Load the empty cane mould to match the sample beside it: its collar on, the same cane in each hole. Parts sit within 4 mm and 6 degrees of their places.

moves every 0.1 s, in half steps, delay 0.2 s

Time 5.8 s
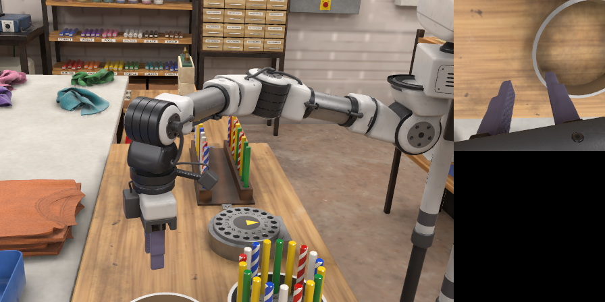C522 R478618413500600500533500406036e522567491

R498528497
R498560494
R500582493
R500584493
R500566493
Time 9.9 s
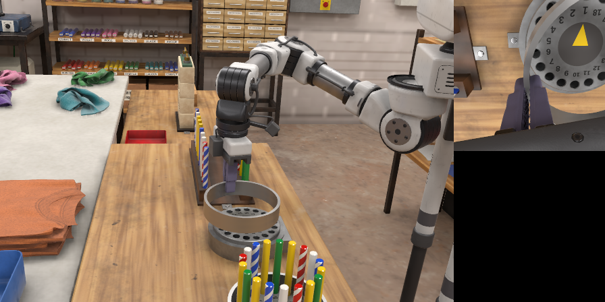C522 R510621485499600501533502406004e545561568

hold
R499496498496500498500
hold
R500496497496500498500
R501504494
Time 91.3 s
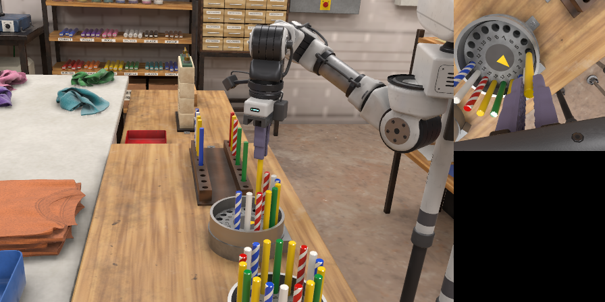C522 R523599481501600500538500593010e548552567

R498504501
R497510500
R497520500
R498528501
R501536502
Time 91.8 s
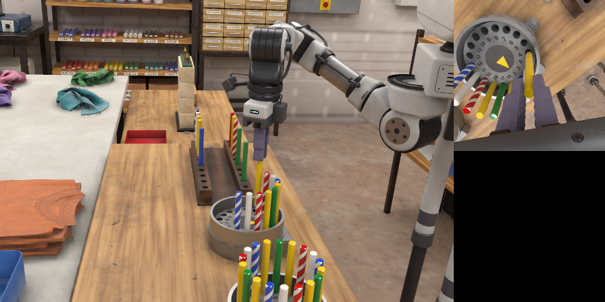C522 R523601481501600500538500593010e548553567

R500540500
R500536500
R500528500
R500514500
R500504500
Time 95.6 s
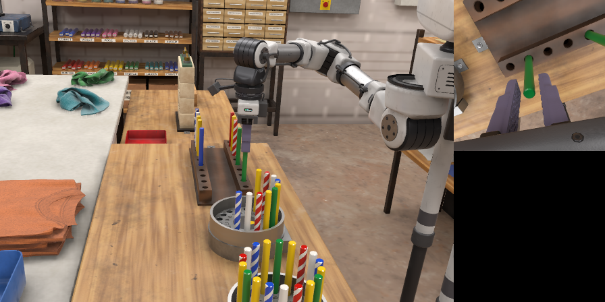C522 R517611523500600500504500600017e576566591

hold
hold
R500484500
R500456500
R501434494
R500426490
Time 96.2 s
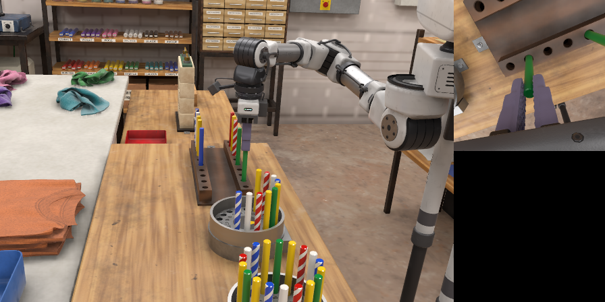C522 R517609523500600500504500600010e576564590

R500430470
R501438442
R501452412
R500468394
R501484389
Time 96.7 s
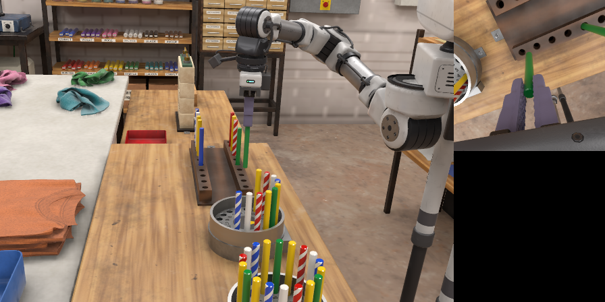C522 R517591514500600500504500600010e569552583

R503496388e430476435
R501510399e424508442
R499526423e435524457
R499540453e459522476
R500552480e481520494
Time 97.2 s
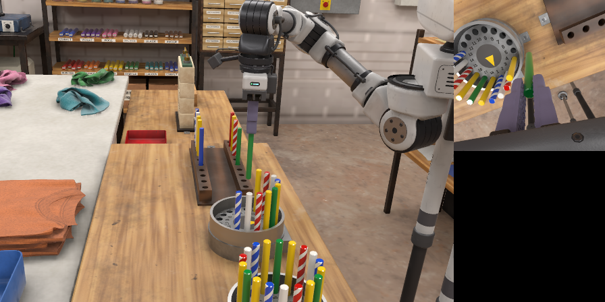C522 R518589486500600500504500600010e551549567

R501544494e492518503
R500522500
R500506500
hold
hold
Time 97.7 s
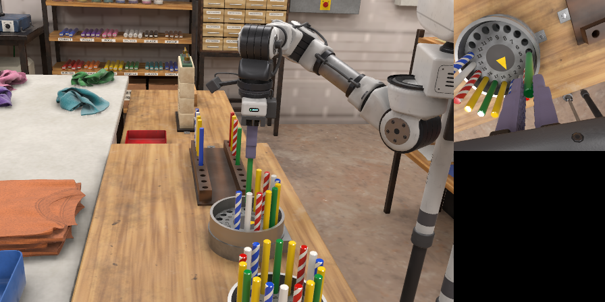C522 R518599482500600500504500600010e548552566

R501504502
R501510502
R498520501
R498528501
R500536500
R500540500
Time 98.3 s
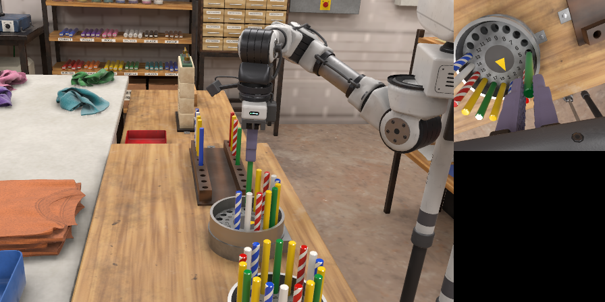C522 R518602482500600500504500600010e548553567

R500536500
R500528500
R500516500
hold
hold
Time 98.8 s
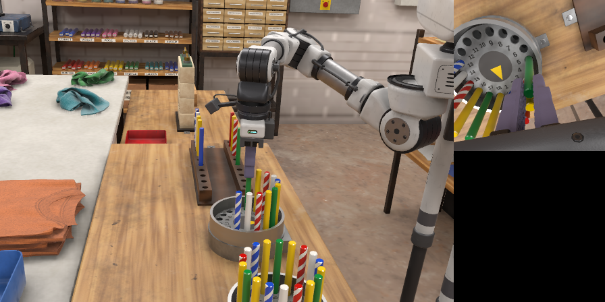C522 R518611482500600500504500600010e547557568

R500502500501500502512
hold
R500502500500500500500
hold
hold
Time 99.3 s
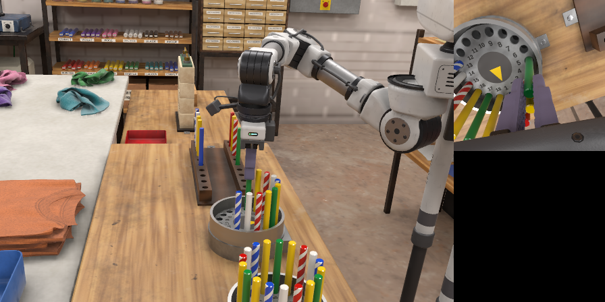C522 R518611482500600500504500600010e547556568

hold
R500484500
R498456501
R495440514500498500500
R489438531500496500500
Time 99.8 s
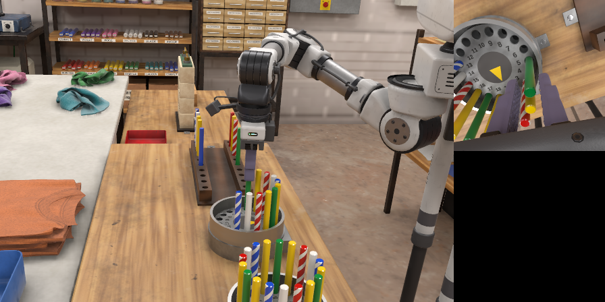C522 R518609482500600500504500600022e548555567

R479448559500494500500
R468458584500490500500e536514541
R462466599502488499500e537526545
R460474603502488499500e537522539
R459480604500490500500
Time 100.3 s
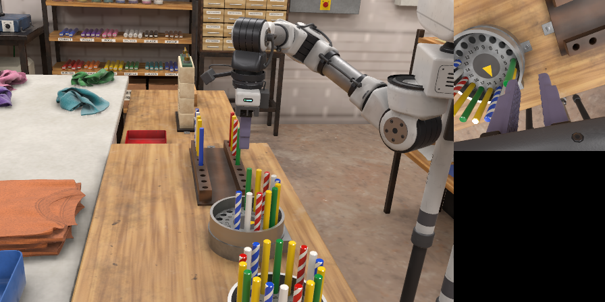C522 R511594499500600500497500600022e556555575

R460486606500490500500e544502532
R461494605502488499500e547488525
R460498603502488499500
R460504603500488500500
R459510604500488500500e528496514
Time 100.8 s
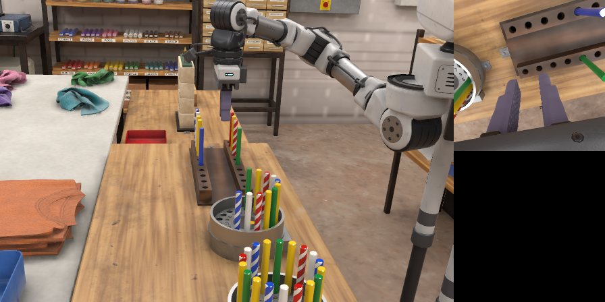C522 R501591524500600500487500599022e566557583

R460516606501488502500e526492511
R461520605501490502500
R464532595501490502500
R468542580500488500500
R477548555500488500500
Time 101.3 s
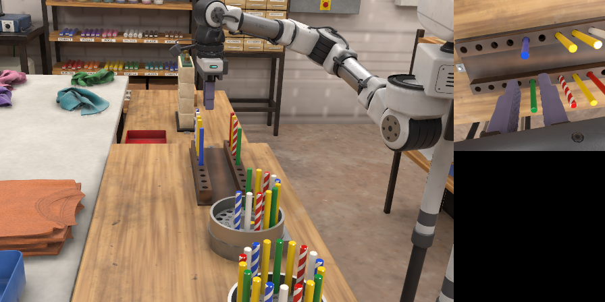C522 R489596555500600500476500597022e571560587

R489556528501492502500
R496556511501496502500
R498550501
R499534498
hold
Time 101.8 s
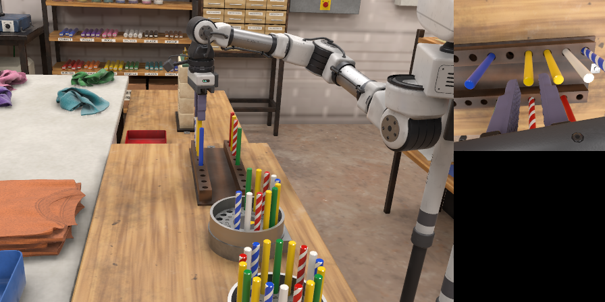C522 R486609562500600500470500595022e571567589

hold
hold
hold
R500502497
R500502497500498500478
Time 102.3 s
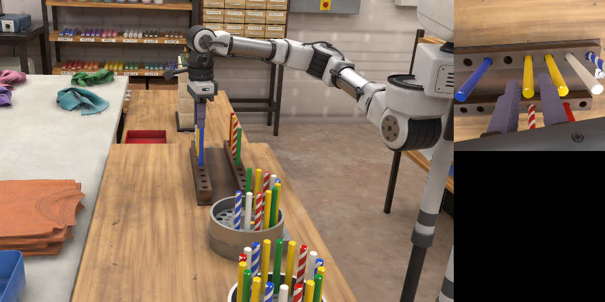C522 R486611562500600500470500595022e571568589

hold
hold
hold
hold
hold
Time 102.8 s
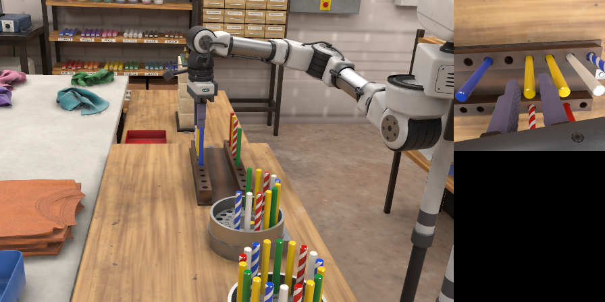C522 R486612562500600500469500595011e571568589

R500496500
R500472500
R500442497
R500414497
R502400496
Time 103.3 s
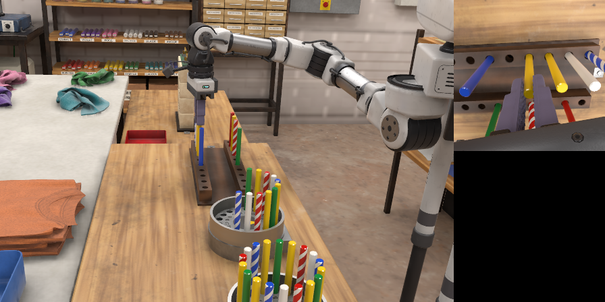C522 R486606562500600500469500595010e571565588

R506394485
R511394469
R516406445
R523422425
R530444410
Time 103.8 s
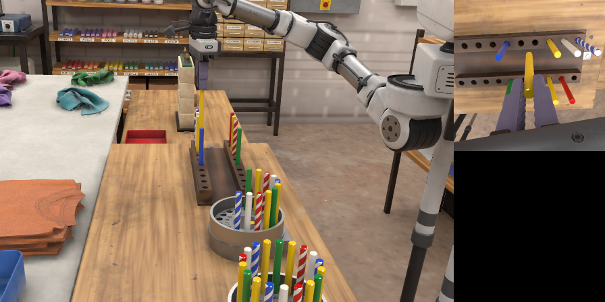C522 R488579555500600500469500595010e569551582

R532466400
R533488397
R533506397
R533520397500500500500
R533530397
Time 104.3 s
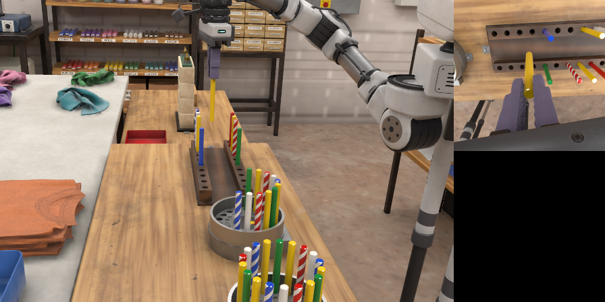C522 R497571529500600500469500595010e567544577

R534536396
R534540396e466504478
R533540397e447524477
R531542399e444524472
R529546405e455510467
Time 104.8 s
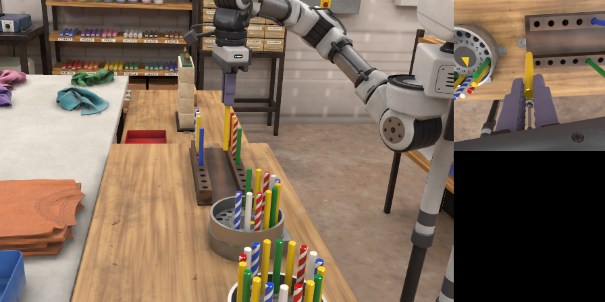C522 R507582499500600500469500595010e559545571

R527548417e453520468
R521550439e452538476
R511550459e465534487
R504546479e482524496
R502538493e492518503
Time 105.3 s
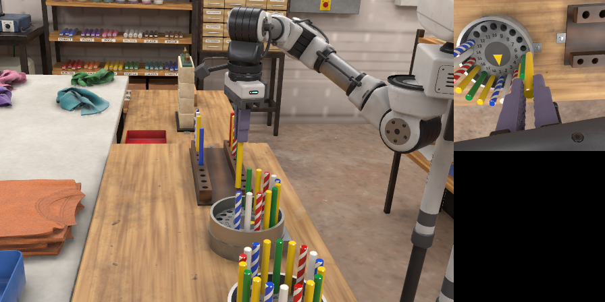C522 R513594482500600500469500595010e547551564

R502522499
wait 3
R498500501
hold
R498500501
hold
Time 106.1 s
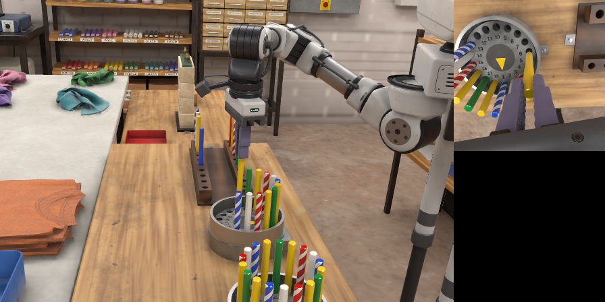C522 R513599481500600500469500595010e546553565

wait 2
R501506502
R501512502
R500520500
R500526500
R500536500
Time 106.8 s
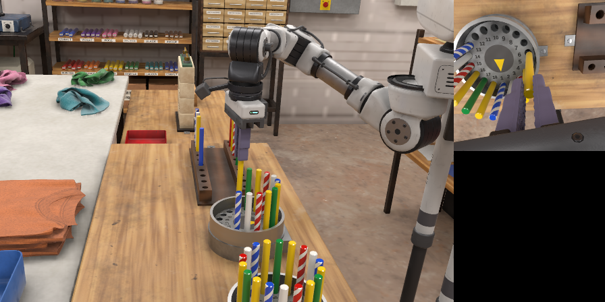C522 R513601482500600500469500595010e546554565

R500540500
R500538500501500502500
R500528500
R500516500
hold
